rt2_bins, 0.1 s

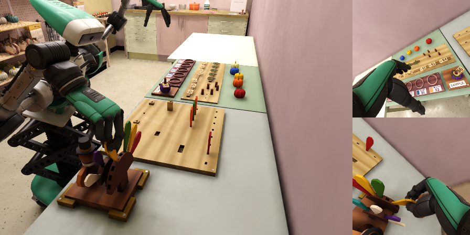R 459 -639 183, 1 -13 -99, 95 -30 4, 1, tips 14 38 124, 24 53 125, 6 54 125, -10 43 56, -22 42 51. L 519 197 312, 0 0 -100, -100 0 0, 96, tips 15 12 123, 21 -106 124, 4 -106 125, -13 -107 122, -28 -104 102. Base. Camera 602 -1051 502, 2 86 -52, 100 -1 2

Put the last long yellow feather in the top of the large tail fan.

0 128 128 128 128 128 128 255 128 128 128 128 128 128 128 128 128 128 128 128 128 128 128 128 128 128 128 128 128 0 128 128 128 128 128 128 128 128 128 128 128 128 128 128 128 128 128 128
